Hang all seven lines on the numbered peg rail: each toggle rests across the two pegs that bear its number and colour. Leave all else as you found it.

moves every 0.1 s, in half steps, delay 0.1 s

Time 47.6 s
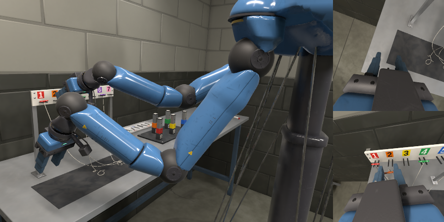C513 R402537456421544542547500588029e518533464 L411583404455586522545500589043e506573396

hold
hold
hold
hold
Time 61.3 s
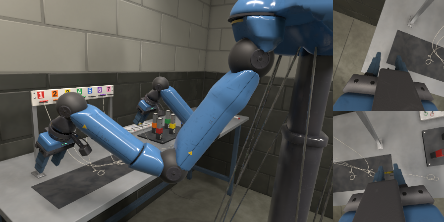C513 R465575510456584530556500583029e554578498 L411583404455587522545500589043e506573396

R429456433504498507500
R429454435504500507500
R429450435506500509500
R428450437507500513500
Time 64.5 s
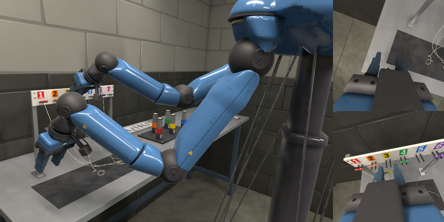C513 R409537468433556549559500581029e517534468 L411583404455586522545500589043e506573396

R484504512
R468508523
R468508523
R477506515500500500500
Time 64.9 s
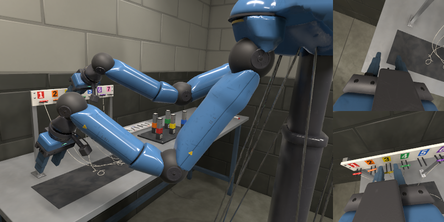C513 R405538471433556549559500581029e515532469 L412583404455586522545500589043e506573396

R486506509
R495504503500500500514
R500502500
R500500500
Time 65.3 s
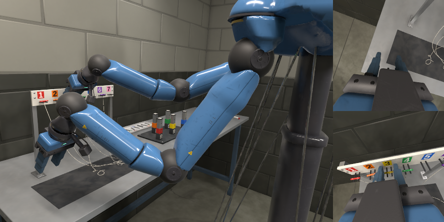C513 R401540473433556549559500581029e513529470 L411583404455586522545500589043e506573396

hold
hold
hold
hold
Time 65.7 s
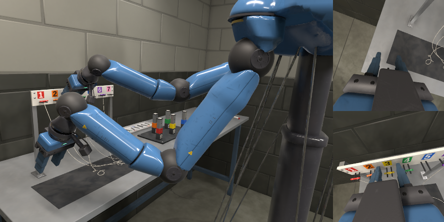C513 R401540473433556549559500581043e513528471 L411583404455587522545500589043e506573396

hold
hold
hold
hold
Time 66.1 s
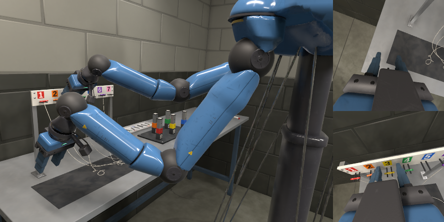C513 R401540473433556549559500581043e513528471 L411583404455586522545500589043e506573396

hold
hold
hold
hold
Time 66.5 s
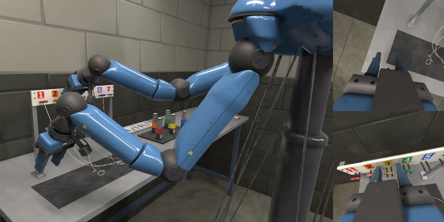C513 R401540473433556549559500581043e513528471 L411583404455586522545500589043e506573396

hold
R518498488
R539498482
R559506500497500496500
R574516530494500491500
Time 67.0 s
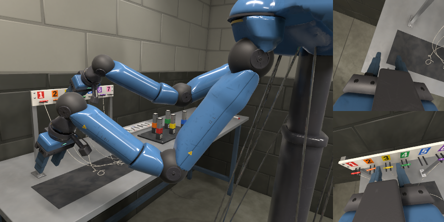C513 R407540471433557549559500581043e515533469 L411583404455587522545500589043e506573396

R579526555494500489500
R578530572491502488500
R576532578491502486500
R574532579491500486500
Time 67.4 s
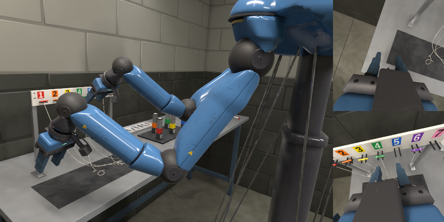C513 R424545482438565545559501581043e523549476 L411583404455587522545500589043e506573396

R572534579493502487500
R570532581493502487500
R567532584491502488500
R565532587492504489500
